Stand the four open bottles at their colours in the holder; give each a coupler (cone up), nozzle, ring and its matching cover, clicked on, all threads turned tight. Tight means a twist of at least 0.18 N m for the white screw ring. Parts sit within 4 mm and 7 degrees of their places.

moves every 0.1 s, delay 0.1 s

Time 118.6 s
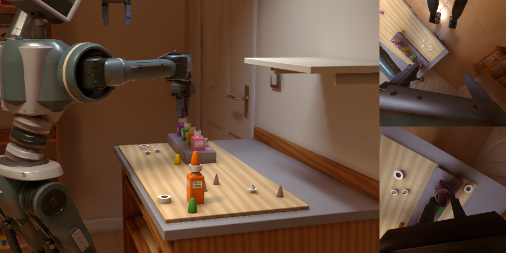C510 R499579755500600500558500581036e491527680 L434492749500600500423500564110e364459735

R500497500
R500490500
R500482500
R500479500
R500482500
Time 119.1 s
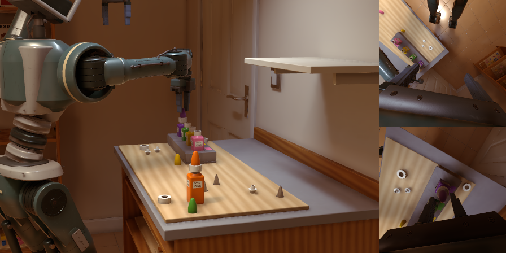C510 R499574755500600500558500581036e491524680 L434492748500600500423500564110e364459735

R500489500
hold
hold
R500500500499500499464
hold
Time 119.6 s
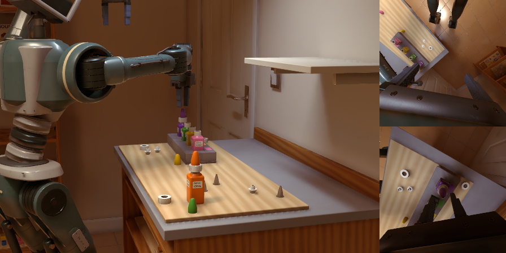C510 R499570755500600500558500581036e491522680 L434492748500600500423500564110e364459735

R500500501500500500500
hold
hold
hold
R500501500
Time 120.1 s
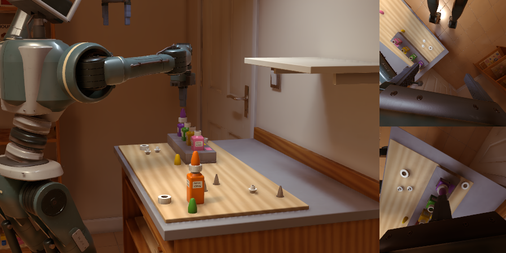C510 R499570755500600500558500581000e490522681 L434492748500600500423500564110e364459735

R500505500
R500508500
R500510499
R500510499
R500513499
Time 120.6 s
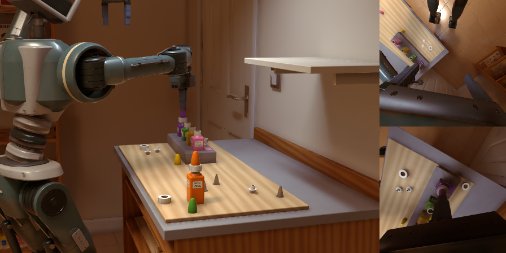C510 R499572755500600501558499581000e491523681 L434492748500600500423500564110e364459735

R500516500
R500517500
hold
R501516499
hold
hold
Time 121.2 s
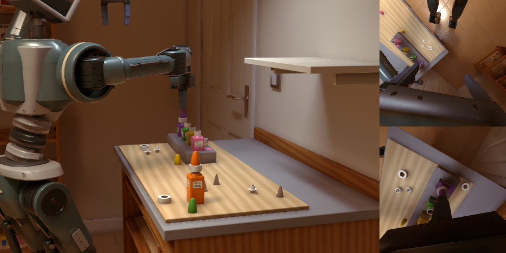C510 R499572755501600501558499581000e491523681 L434492748500600500423500564110e363459735

R500515499
R500510499
R500503499
R500498499
R500493499499500500536
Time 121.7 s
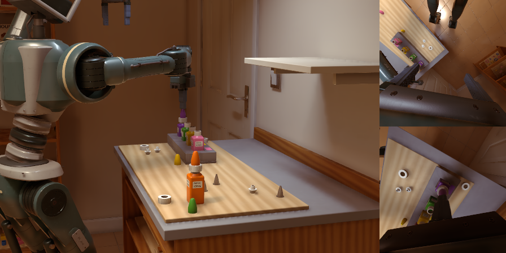C510 R499572755500600500558500581000e491523681 L434492749500600500423500564110e364459735

R500492500500500500500
hold
hold
hold
hold
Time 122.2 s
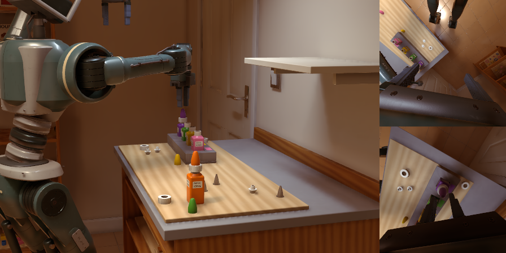C510 R499570755500600500558500581035e491522681 L434492748500600500423500564110e364459735

R500502500
R500509500
R500516500
R500519500
R500518500
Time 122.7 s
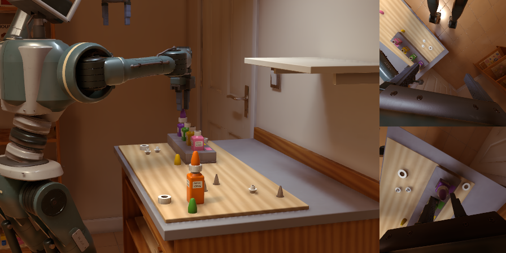C510 R499574755500600500558500581036e491524681 L434492748500600500423500564110e364459735

R500511500
hold
hold
R500500500500500500480
hold
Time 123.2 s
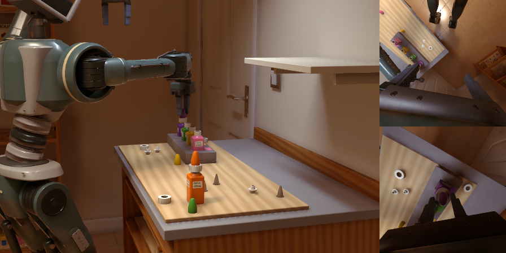C510 R499578755500600500558500581036e491526681 L434492748500600500423500564110e364459735

hold
hold
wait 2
R500496500
R500493500500500500490
R500493500
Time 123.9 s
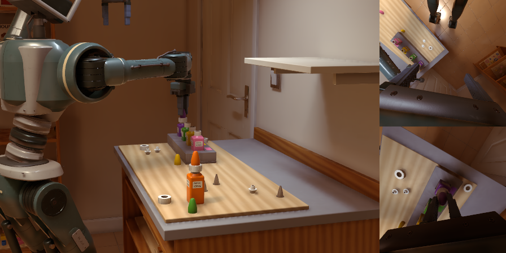C510 R499578755500600500558500581023e491526681 L434492748500600500423500564110e364459735

hold
hold
R500499500
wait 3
R500504500
R500509500500500500511
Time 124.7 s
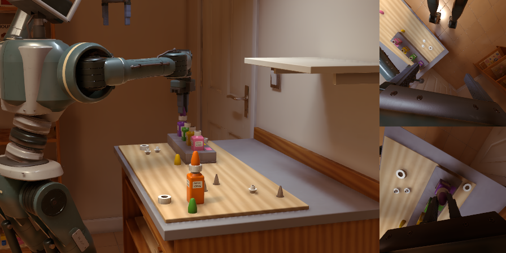C510 R499576755500600500558500581022e491525681 L434492748500600500423500564110e364459735

hold
R500502500
hold
hold
hold
R500486500
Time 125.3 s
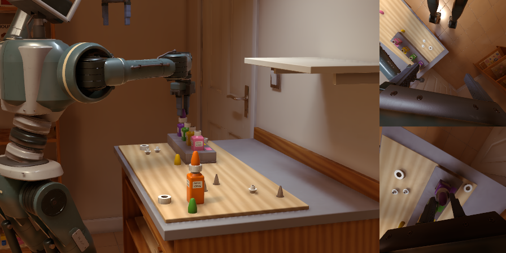C510 R499578755500600500558500581033e491526681 L434492748500600500423500564110e364459735

R501472498500500500507
R504467486
R509473471
R515489457
R518503449
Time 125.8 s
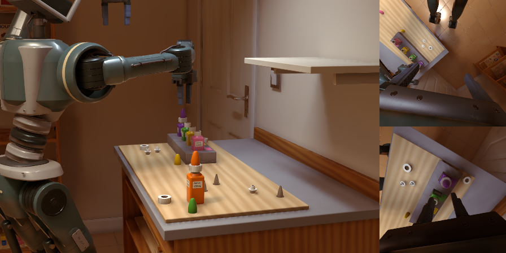C510 R501566747500600500558500581040e495521675 L434492749500600500423500564110e364459735

R518509446
R518510446
R518511446
R518511446
R518510447
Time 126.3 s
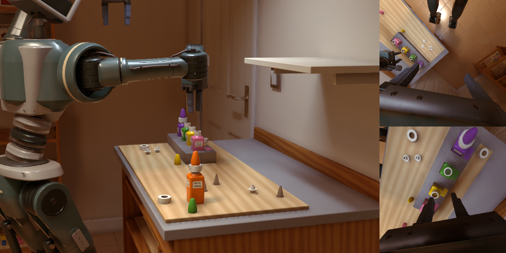C510 R510571718500600500558500581040e507523646 L434492748500600500423500564110e364459735

R518510447
R518511447
R517510447
R518510446
R518510446
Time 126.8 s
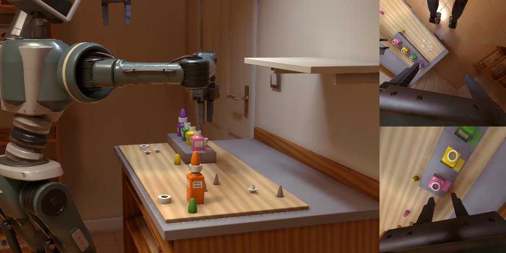C510 R519576689500600500558500581040e507527618 L434492748500600500423500564110e364459735

R518511447
R518511447499500499500
R518511447
R518511446
R518511446
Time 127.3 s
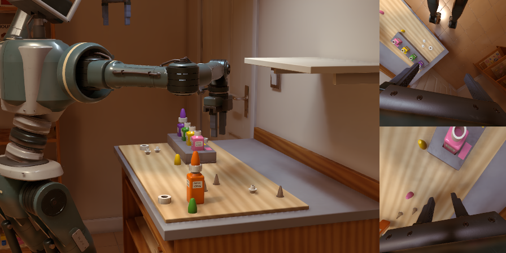C510 R527582664500600500558500581040e499529595 L434492748500600500423500564110e364459735

R518510447
R518511446
R517511446
R517510447e482500480
R518510446e484501483
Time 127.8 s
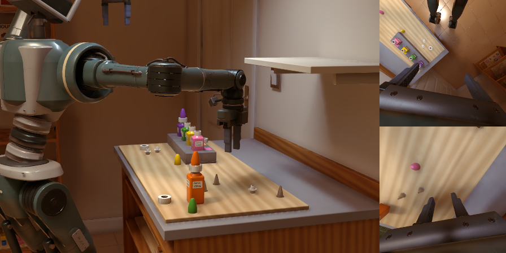C510 R537588632500600500558500581040e487528579 L434492748500600500423500564110e364459735

R518511446e486501485
R518511447e489499489
R517514449e492500492
R515518453499499500500
R510522468
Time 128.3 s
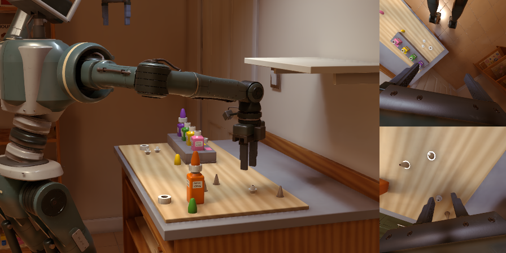C510 R546595604499600501558500581040e480528572 L434492748500600500423500564110e364459735

R505523486
R502516496
hold
hold
hold
hold
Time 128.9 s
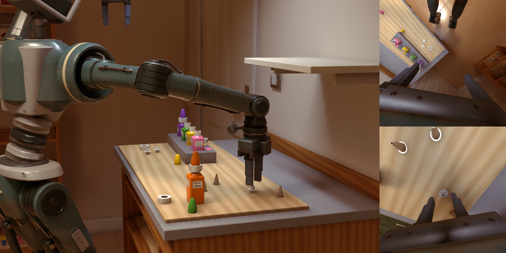C510 R548602598499600500558500582040e481528573 L434492748500600500423500564110e364459735

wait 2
R499507502
R498513504
R499514504
R500511501500500500479
R500507500
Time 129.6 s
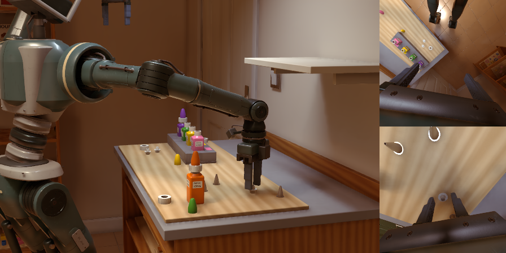C510 R548606599500600500558500582040e482528573 L434492748500600500423500564110e364459735

hold
hold
hold
R498489506
R495479514500500500495
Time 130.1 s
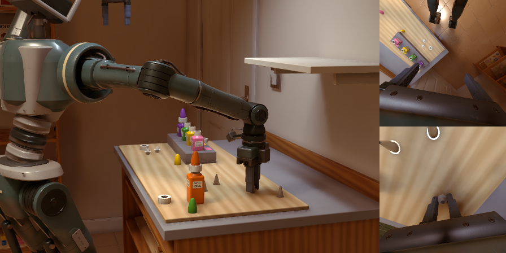C510 R548608599500600500558500582023e482528574 L434492748500600500423500564110e364459735

R490478529
R486483542
R484485550500500500500
R483486550
R483487550
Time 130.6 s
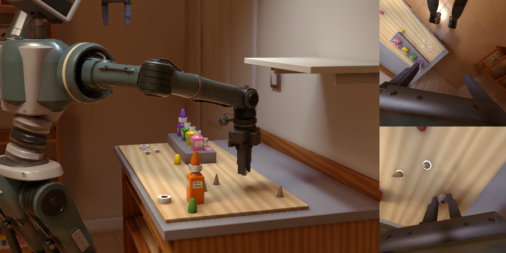C510 R542598616500600500558500582023e483527574 L434492748500600500423500564110e364459735

R482487551
R483487549
R483486550501500500500
R483486549
R483486550
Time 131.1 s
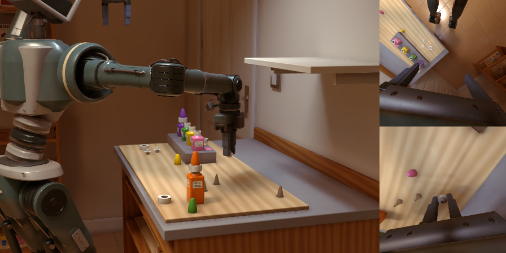C510 R534591642500600500558500582023e490528582 L434492748500600500423500564110e364459735

R483487550
R482487550e520498533 Le500500501
R482487550e519495535
R483486550
R483489550501500501500
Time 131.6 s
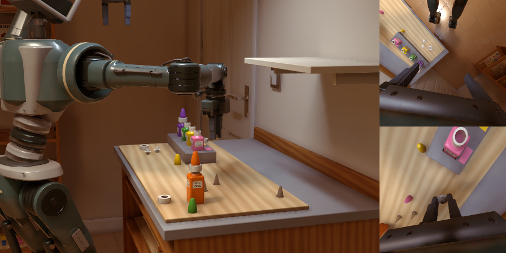C510 R525584669500600500558500582023e501528598 L434492748500600500423500564110e364459735

R483490550
R482491550
R482493551
R482495551e505494548
R483496551
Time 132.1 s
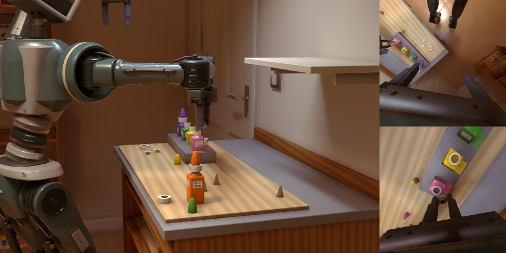C510 R516578696500600500558500582023e508527622 L434492748500600500423500564110e363459735

R482496551
R482497550
R483497550
R484498548
R487504536
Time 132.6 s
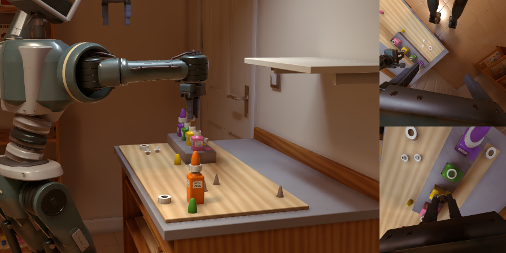C510 R507576723500600500558500582023e506525649 L434492748500600500423500564110e364459735

R492510522
R497509509
hold
hold
hold
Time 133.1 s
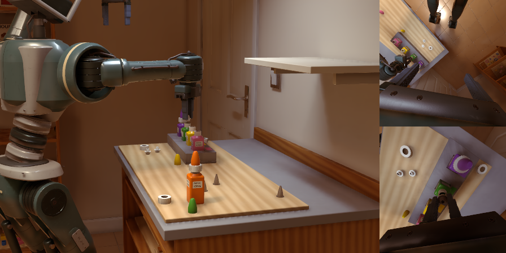C510 R503579734500600500558500582023e503527659 L434492748500600500423500564110e364459735

hold
R500501500
R499502500
R499504500
R499505500
R500505500
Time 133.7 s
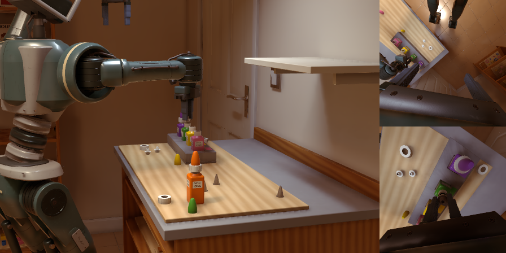C510 R503580734500600500558500582023e503527659 L434492748500600500423500564110e364459735

R500505500
R500505500
R500505500
R500504500
hold
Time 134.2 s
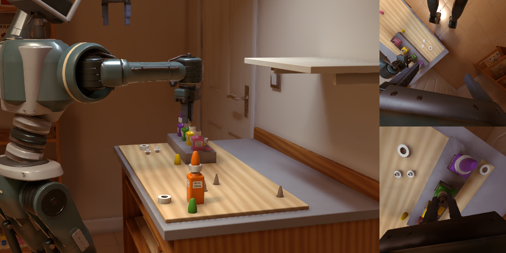C510 R503583734500600500558500582023e503528659 L434492748500600500423500564110e364459735

hold
hold
R500500500500500501513
hold
hold
hold
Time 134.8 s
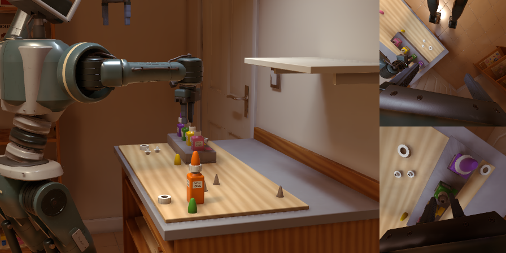C510 R503583734500600500558500582032e503528659 L434492748500600500423500564110e364459735

hold
hold
R501487498
R504476492
R511480476500501499500
R519493459
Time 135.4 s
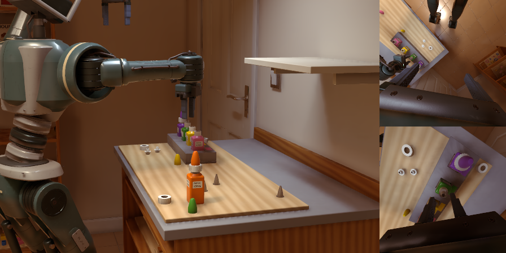C510 R504578733499600500558500582036e504526658 L434492749500600500423500564110e364459735

R524501449500502500500
R524504448
R523505450499501500500
R523506450499501500500
R523506450
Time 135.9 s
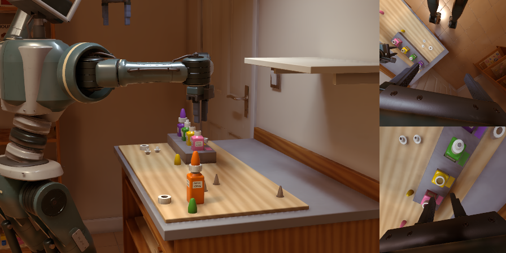C510 R516578705500600500560500580036e508527633 L434492748500600500423500564110e364459735

R523507450500501500500e494499455
R523508450499502500500
R523509450
R523510450500501500500
R523510450500502500500
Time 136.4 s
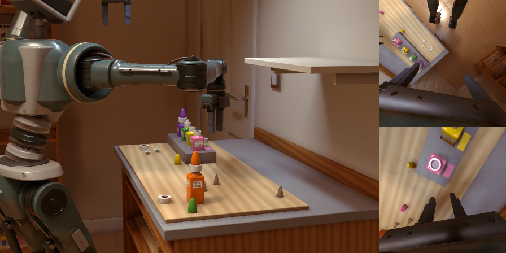C510 R527582678500600500562500579036e505528609 L434492748500600500423500564110e364459735

R523510449
R523510450499501500500
R523510450499501500500
R523510450
R523509449500502499500
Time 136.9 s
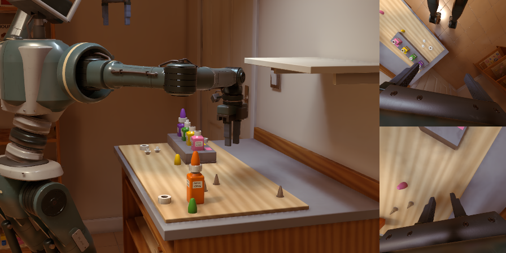C510 R539588651499600500564500577036e497529592 L434492748500600500423500564110e364459735

R523508449
R523507449
R523507450499501500500
R524506450499502500500
R524506449
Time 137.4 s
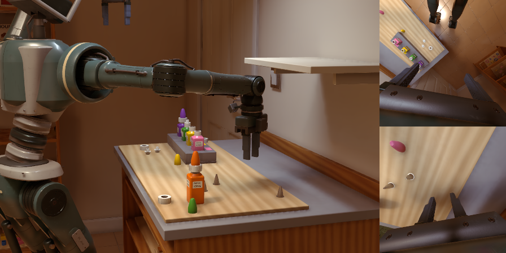C510 R551592624500600500566500575036e491528582 L434492748500600500423500564110e364459735

R523505450500501500500
R523505449499502500500
R523506449
R521508453
R514514467500501499500
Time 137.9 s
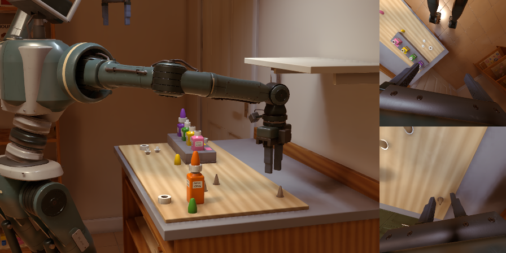C510 R563595597499600500568500574036e490528582 L434492748500600500423500564110e364459735

R508518482
R503513493
R501505498499500500500
hold
hold
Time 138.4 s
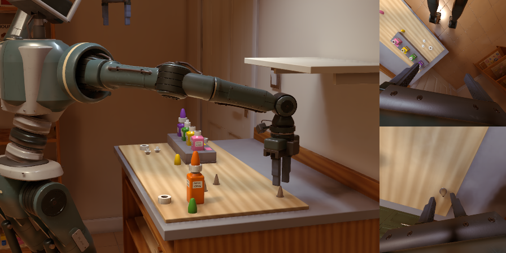C510 R566600590500600500568500573036e493530585 L434492748500600500423500564110e364459735

hold
hold
R500500501
hold
R500501501
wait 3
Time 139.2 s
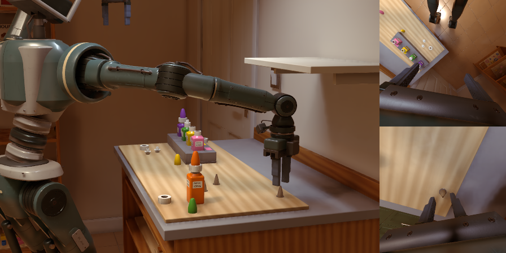C510 R566601590500600500568500573036e493530586 L434492748500600500423500564110e364459735

R499510500
R499521500
R500522500
R500517500500500500476
R500509500
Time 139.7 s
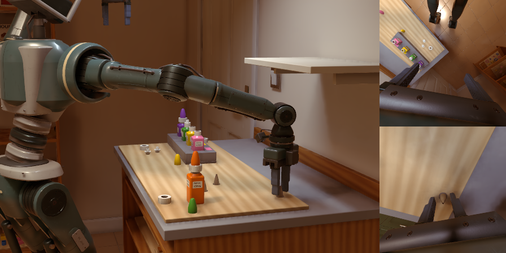C510 R566608590500600500568500573036e494531587 L434492748500600500423500564110e364459735

hold
R500501500
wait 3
R500501500500500500495
hold
hold
R497490506
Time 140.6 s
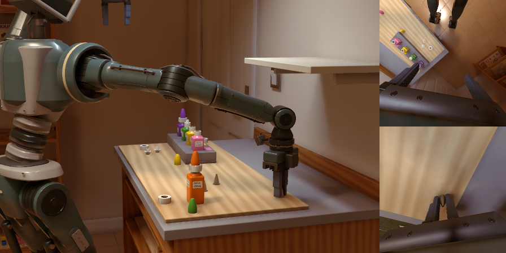C510 R566609590500600500568500573016e495532588 L434492748500600500423500564110e364459735

R494480515
R487479529
R481484542
R479487549
R478488550501500501500
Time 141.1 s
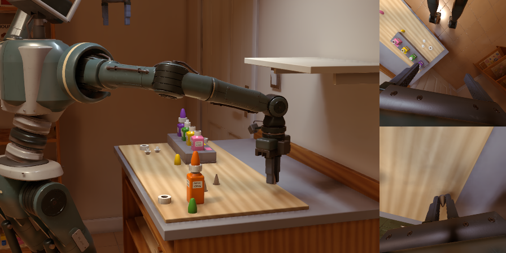C510 R561602602501600499568500573016e491529583 L434492748500600500423500564110e364459735

R477488550
R477488550
R478488550501500500500
R478489549
R478489549
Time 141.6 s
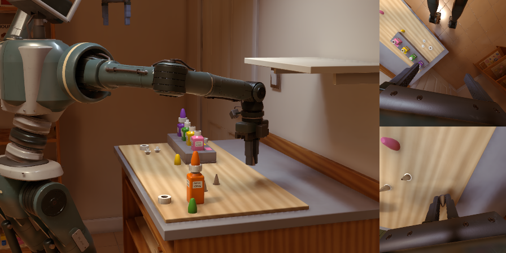C510 R549595628500600500568500573016e491528583 L434492748500600500423500564110e364459735

R478489549
R478488549
R478488549
R477489550e515501525
R477489550e516499529
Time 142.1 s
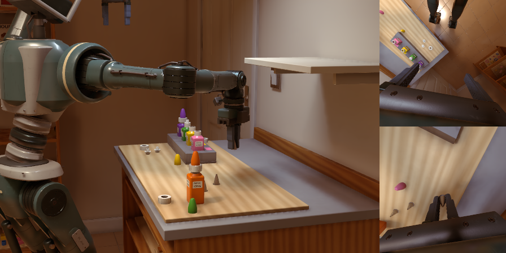C510 R538589655500600500568500573016e497530592 L434492748500600500423500564110e364459735

R478488549
R477488549
R477489550501500501500
R477489550
R478490549
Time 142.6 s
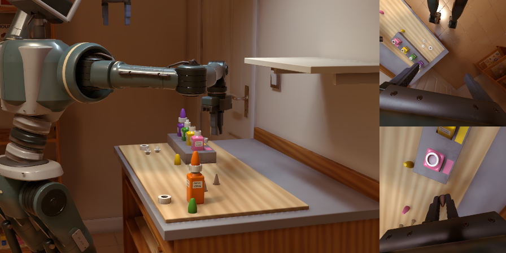C510 R526583681500600500568500573016e505531610 L434492748500600500423500564110e364459735

R477491550
R477491550
R477492550
R478493549e498496547
R477493549e495494548
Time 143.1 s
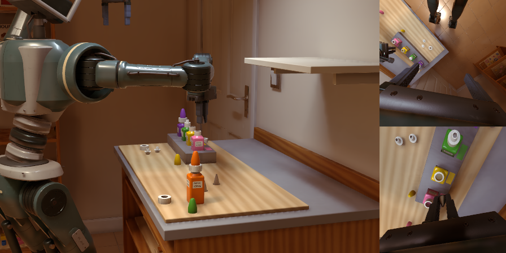C510 R514578708500600500568500573016e508531634 L434492748500600500423500564110e364459735

R477493549
R479494546
R484501535
R490508522
R496508509
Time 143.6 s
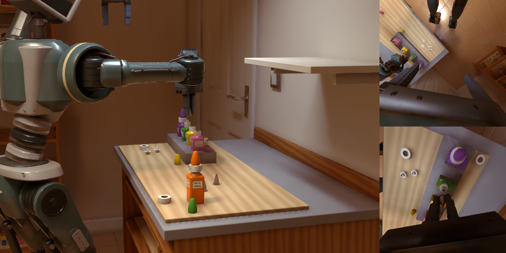C510 R504575732500600499568500573016e504529658 L434492749500600500423500564110e364459735

hold
hold
hold
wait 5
R500500500498500499500
R500499500495500497500
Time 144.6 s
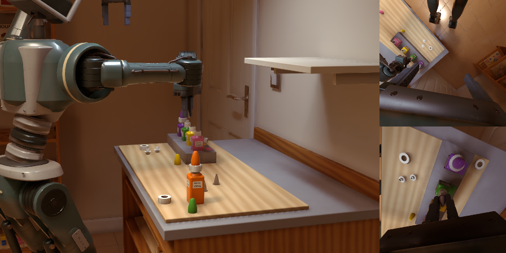C510 R503577734500600500568500573016e503530660 L434492748500600500423500564110e364459735

R499498501493500495500
R499498502492500494500
R499499502491500493500
R498499501490500493500
R498499501490500493500
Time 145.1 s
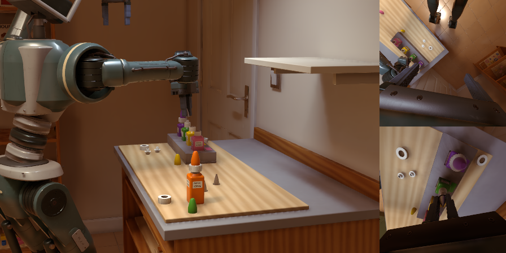C510 R502576735509599487568503573016e500527667 L434492748500600500423500564110e364459735

R499498502491500494500e489493516
R499500501494500496500
R499502501497500498500e495492507
R500504500498500499500
R500504500
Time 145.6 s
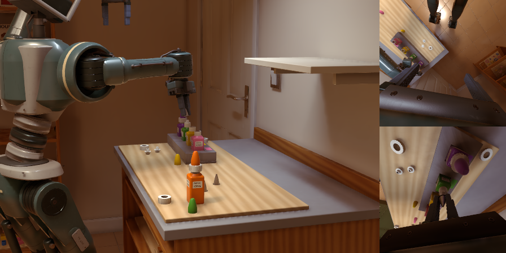C510 R502576735517595474569507572016e495524675 L434492748500600500423500564110e363459735

R500505500
R500505500
R500505500
R500506500
R500504500
